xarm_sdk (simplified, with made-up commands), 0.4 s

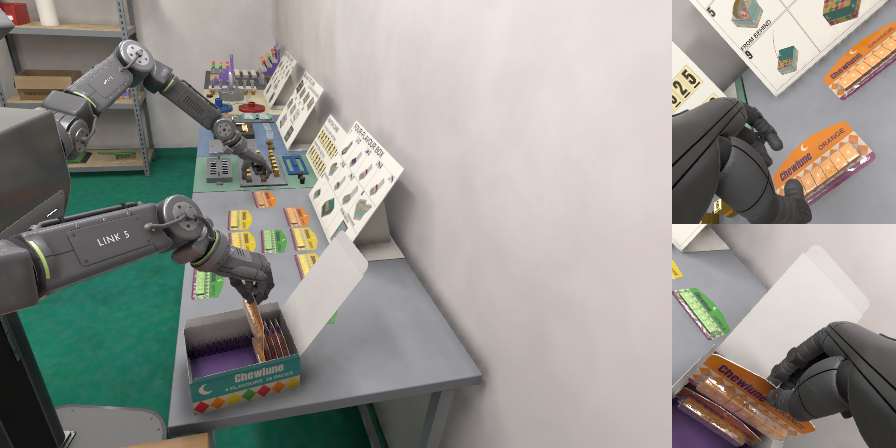R 548 -103 174, 9 4 -100, 92 38 10, 0, tips 13 35 104, 21 43 105, 6 44 105, -8 35 47, -19 35 42. L 419 613 69, 0 -1 -100, -95 -31 0, 19, tips 14 -18 91, 14 -61 92, 5 -36 62, -8 -33 55, -18 -33 50. Base. Camera 672 -673 643, 1 87 -49, 100 2 6
right.set_servo_cartesian([548.3, -103.3, 173.6, 174.4, -0.1, 112.6])
right.set_gripper_position(0)
right.move_thumb(12.8, 34.7, 103.9)
right.move_index(20.5, 43.3, 105.3)
right.move_middle(6.0, 44.1, 105.1)
right.move_ring(-8.2, 35.2, 46.7)
right.move_little(-18.6, 35.1, 42.5)
left.set_servo_cartesian([419.0, 612.6, 69.3, 179.9, -0.8, -71.9])
left.set_gripper_position(195)
left.move_thumb(14.0, -17.6, 90.8)
left.move_index(14.2, -61.0, 91.6)
left.move_middle(5.3, -36.3, 62.4)
left.move_ring(-8.0, -33.3, 55.3)
left.move_little(-18.0, -32.7, 50.2)
base.move(0.0, 0.0, 0.0)

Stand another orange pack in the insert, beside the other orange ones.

right.set_servo_cartesian([548.9, -103.3, 173.3, 174.4, -0.1, 112.5])
right.move_thumb(15.8, 48.7, 98.9)
right.move_index(18.3, 36.1, 102.3)
right.move_middle(5.0, 36.1, 101.1)
right.move_ring(-8.2, 35.3, 46.6)
right.move_little(-18.4, 35.1, 42.4)
left.set_servo_cartesian([422.6, 637.1, 46.1, 180.3, -0.1, -71.8])
left.set_gripper_position(200)
left.move_thumb(14.2, -17.6, 90.7)
left.move_index(13.9, -61.9, 91.4)
left.move_ring(-8.1, -33.7, 54.5)
left.move_little(-17.9, -32.7, 50.3)
base.move(0.1, 0.0, 0.0)
